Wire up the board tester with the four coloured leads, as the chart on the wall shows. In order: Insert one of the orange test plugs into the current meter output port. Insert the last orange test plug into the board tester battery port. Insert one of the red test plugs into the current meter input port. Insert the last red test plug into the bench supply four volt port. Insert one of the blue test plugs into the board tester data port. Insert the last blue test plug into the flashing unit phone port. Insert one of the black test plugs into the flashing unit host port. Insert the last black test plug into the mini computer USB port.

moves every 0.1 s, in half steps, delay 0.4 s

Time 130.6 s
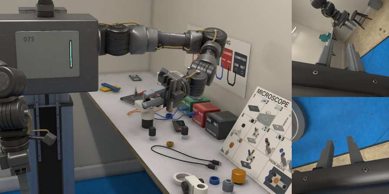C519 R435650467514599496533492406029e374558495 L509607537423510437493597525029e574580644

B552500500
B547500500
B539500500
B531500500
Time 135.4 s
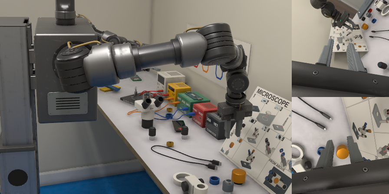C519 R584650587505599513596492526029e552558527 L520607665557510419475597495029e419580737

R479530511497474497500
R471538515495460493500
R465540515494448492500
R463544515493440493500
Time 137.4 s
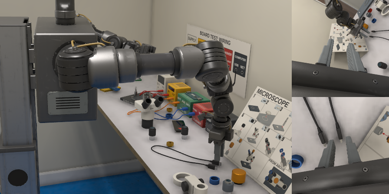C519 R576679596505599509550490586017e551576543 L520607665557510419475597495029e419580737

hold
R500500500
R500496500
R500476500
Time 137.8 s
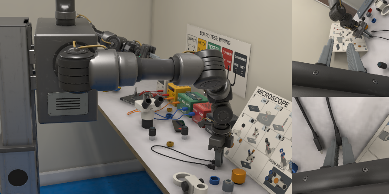C519 R576683596505599509550490586008e551580543 L520607665557510419475597495029e419580737

R500452500 L500498497499500504500
R497440503504498498500 L500486494492500525500
R493442507507494498500 L501474490485500548500
R492440512510488498500 L508476485480496565500
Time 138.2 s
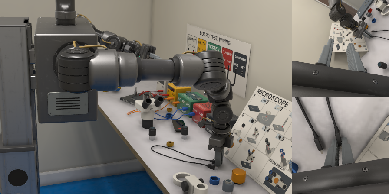C519 R577682596505599509550490586008e551579542 L520607665557510419475597495029e419580737

R490438518514484496500 L516484482476494575500
R489438522517482496500 L524492479476492578500
R486440525517482496500e501460466 L529498480479488578500
R487440526518482495500e499462467 L533504478481484579500
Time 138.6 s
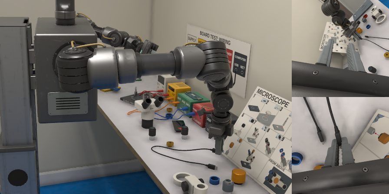C519 R575669598506599514546485588008e552570537 L521603663554519418447583485029e421579738

R485442526519482493500e499470467 L533506478482482580500
R483446528519482493500e499476467 L535508478484478579500
R485446529519482493500e498478472 L540510476486476579500
R486446531519482493500 L541516475488474577500e584474483
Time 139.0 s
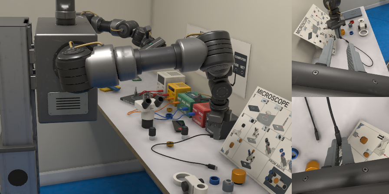C519 R573655603507596527533472590008e553561530 L527603658545534418413537468029e434577738

R485446532521482492500 L541518475491470577500
R484448534521482489500 L542518473493466574500
R484448536522482487500 L542520470496464574500
R484450539522480487500 L545526467496462574500
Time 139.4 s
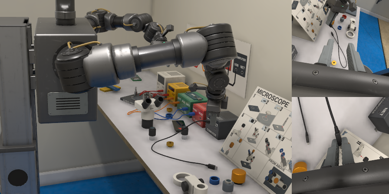C519 R569643609508591542519458589008e552556524 L535605654534549420415479451029e451573736

R483454544522480487500 L549530466499462571500
R486462546522482484500 L550536459501466559500
R487472548522484484500 L547540456503472545500
R491490546516488488500e504514511 L534540458502484525500e556504461
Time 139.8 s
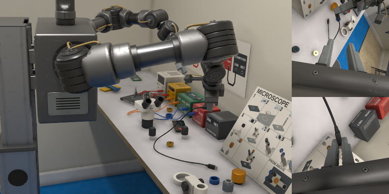C519 R565631618508581558499442581008e552554520 L546611646522563425461436434029e470569729

R495504539511492494500 L523532465
R499506523 L512518481
hold
hold
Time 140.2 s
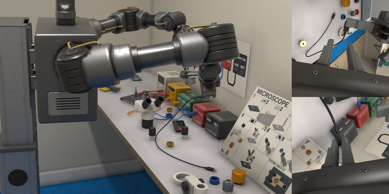C519 R563627628509571569485432572008e553556520 L555619637515569429491429430029e487569719

L499498499
R499500499
hold
L502508491
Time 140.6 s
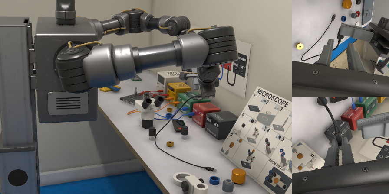C519 R563627630509571570484431571008e553558522 L556620636515569429491429430029e489570717

L504524474
L505534464
L506534466
L506524476
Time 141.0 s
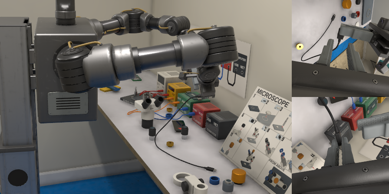C519 R563627630509571570484431571008e553558522 L556621635516569429491429430029e490570717

L503512487500498500500
L500502497500498500471
hold
L500500500
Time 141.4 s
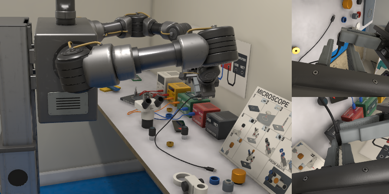C519 R563627630509571570485431571008e553558522 L557628629515569429491429430029e494574714

hold
hold
hold
R500500500500500500521
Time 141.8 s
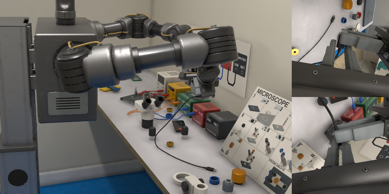C519 R563627630509571570484431571008e553558522 L557628628516569429491429430015e494575713

hold
hold
hold
hold
hold
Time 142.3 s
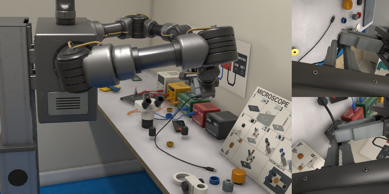C519 R563627630509571570484431571020e553558522 L557628628516569429491429430015e494575713

R498488490
R495470472
R497472449490506505500
R500494431475514516500 L499498499
R507528423463524524500e489460506
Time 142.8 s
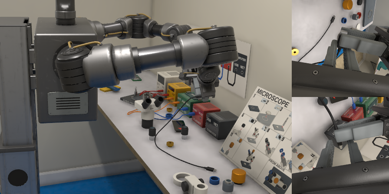C519 R563626628509571570485431571029e553557521 L557628628516569429491429430015e494575713

R515566417453532526500
R519592415451534526500
R521602419452534521500
R519608424453534517500
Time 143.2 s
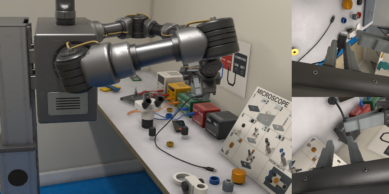C519 R563626616508581558498442582029e551550517 L557628628516569429491429430015e494575713

R517610427456532514500e503542564
R513608434461528511500
R509598444469524505500
R505586459480516501500
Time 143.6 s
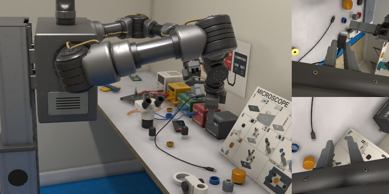C519 R568647598504597524528476593029e551554527 L557628628516569429491429430015e494575713

R498570472492506501500
R498544485
R498518493
hold
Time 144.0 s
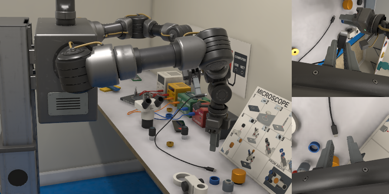C519 R570668586500600501545499589029e552566536 L557628628516569429491429430015e494575713

R499500501
hold
hold
R503520500500502500495
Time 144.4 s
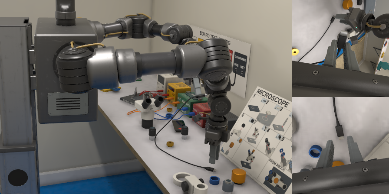C519 R569674584500600500545500589029e553570536 L557628628516569429491429430015e494575713

R504540498499504499500
R503546500
R501538499500502500500
R500522497
R500508500500500500476
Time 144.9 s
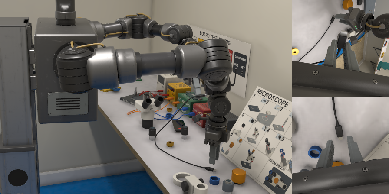C519 R570677584500600500546500589024e553573537 L557628628516569429491429430015e494575713

R500502500
hold
hold
R500498500
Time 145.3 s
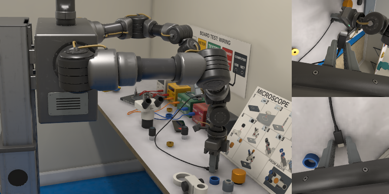C519 R570684584500600500547500588017e552578538 L557628628516569429491429430015e494575713

R500478500e501478499
R499452501503498500500e501458490
R501438508516490500500
R498436517530480502500 L499498499501500501500
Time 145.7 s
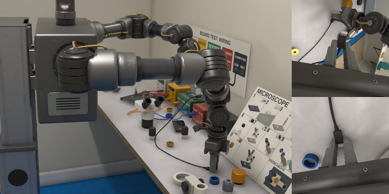C519 R570684584500600500547500588015e552578538 L557628628516569429491429430015e494575713

R500442524546470503500 L496498499503500503500
R501448533557464499500 L495496503507498504500
R502450537563462495500 L491498513510496506500
R501450538566462489500 L487498523515494508500
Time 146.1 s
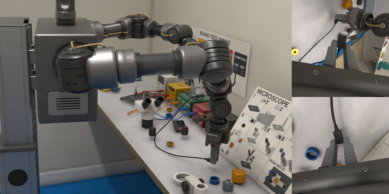C519 R570672586500599511540490591015e554569530 L557628628516569429492430430015e494575713

R501452538566464486500e491542407 L484504536520492510500
R502452540567468482500e490550424 L482510551525490514500e498458496
R502454540567472479500 L483518568528488517500
R502454537568474475500 L481526582534486516500
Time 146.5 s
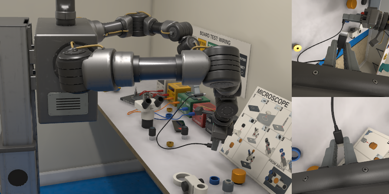C519 R570661594494586551514450585015e554571506 L555627631515574435497435424015e494571713

R504452535568480472500 L482534593538484518500
R505448537568484469500 L486542603541480517500
R504448535568488469500 L491552607542480516500
R505448537569492467500 L495560608543480514500e520488478
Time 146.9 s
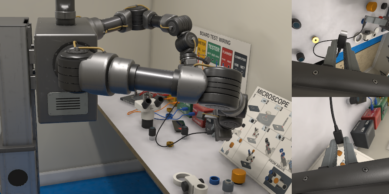C519 R571649603489548587483413546015e552583493 L551632647510589456512455411015e493564713

R505444537567498466500 L507570597542480513500e532496467
R505440537566502468500 L522576578537482509500e543512458
R505442534558504471500 L538580536523490504500e551530449
R503448532545506479500 L548576497
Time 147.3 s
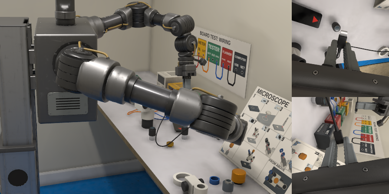C519 R572638611488504599459409499015e548602492 L549644670503599486530486406015e495561710

R503462524526504488500 L544556477503500500500
R501478514511502496500 L532534473
R498488506 L517516478
R497494503 L508508488
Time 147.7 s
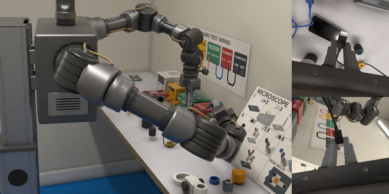C519 R573626618488469594443424468015e544618502 L557660676499600500536500407015e505566701

hold
hold
hold
hold
